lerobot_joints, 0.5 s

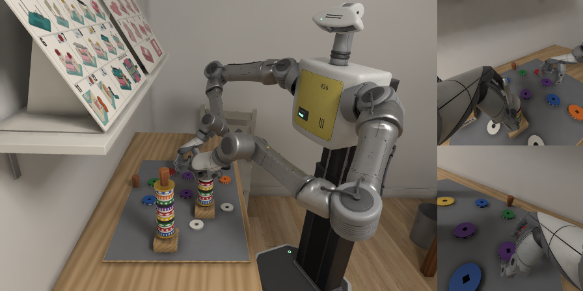R joints 49 72 -94 127 5 -54 129, 531 -245 903, 7 33 -94, 95 -31 -4, 40, tips 13 12 129, 16 90 131, 7 47 80, -11 44 71. L joints 52 47 -61 124 53 -55 61, 549 -1 1024, -25 -37 -90, -84 54 1, 25, tips 15 -21 122, 17 -76 123, 7 -48 70, -11 -45 62. Torso joints 810. Base. Camera 882 816 1569, -38 -82 -44, -92 40 5
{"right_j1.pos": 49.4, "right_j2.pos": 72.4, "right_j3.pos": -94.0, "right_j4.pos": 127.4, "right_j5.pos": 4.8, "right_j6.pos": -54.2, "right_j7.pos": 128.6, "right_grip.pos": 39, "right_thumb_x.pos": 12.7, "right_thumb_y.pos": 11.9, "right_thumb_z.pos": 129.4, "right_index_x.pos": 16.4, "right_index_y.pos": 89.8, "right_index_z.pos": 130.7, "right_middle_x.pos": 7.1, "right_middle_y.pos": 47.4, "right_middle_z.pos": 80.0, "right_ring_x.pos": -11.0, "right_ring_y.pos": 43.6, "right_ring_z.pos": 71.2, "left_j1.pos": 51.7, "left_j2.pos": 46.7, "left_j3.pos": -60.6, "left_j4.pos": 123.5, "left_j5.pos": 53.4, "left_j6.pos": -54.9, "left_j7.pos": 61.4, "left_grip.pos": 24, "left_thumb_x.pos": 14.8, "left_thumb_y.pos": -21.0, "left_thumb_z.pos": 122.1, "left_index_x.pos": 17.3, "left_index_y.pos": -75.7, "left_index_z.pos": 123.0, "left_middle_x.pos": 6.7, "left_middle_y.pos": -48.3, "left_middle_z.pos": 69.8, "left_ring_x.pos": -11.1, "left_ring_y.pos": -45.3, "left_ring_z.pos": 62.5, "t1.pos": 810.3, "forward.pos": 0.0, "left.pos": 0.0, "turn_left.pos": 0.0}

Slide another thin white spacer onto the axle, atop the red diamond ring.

{"right_j1.pos": 47.3, "right_j2.pos": 71.1, "right_j3.pos": -93.5, "right_j4.pos": 125.0, "right_j5.pos": 2.9, "right_j6.pos": -52.8, "right_j7.pos": 129.3, "right_grip.pos": 34, "right_thumb_x.pos": 13.7, "right_thumb_y.pos": 16.9, "right_thumb_z.pos": 124.4, "right_index_x.pos": 16.3, "right_index_y.pos": 84.8, "right_index_z.pos": 125.7, "right_middle_x.pos": 7.1, "right_middle_y.pos": 47.4, "right_middle_z.pos": 80.1, "right_ring_x.pos": -11.0, "right_ring_y.pos": 43.6, "right_ring_z.pos": 70.4, "left_j1.pos": 51.6, "left_j2.pos": 46.6, "left_j3.pos": -60.6, "left_j4.pos": 123.4, "left_j5.pos": 53.0, "left_j6.pos": -54.9, "left_j7.pos": 61.4, "left_grip.pos": 21, "left_thumb_x.pos": 14.8, "left_thumb_y.pos": -22.0, "left_thumb_z.pos": 122.1, "left_index_x.pos": 17.3, "left_index_y.pos": -74.6, "left_index_z.pos": 123.0, "left_middle_x.pos": 6.7, "left_middle_y.pos": -48.3, "left_middle_z.pos": 69.9, "left_ring_x.pos": -11.1, "left_ring_y.pos": -45.8, "left_ring_z.pos": 62.0, "t1.pos": 810.3, "forward.pos": 0.1, "left.pos": 0.0, "turn_left.pos": 0.0}
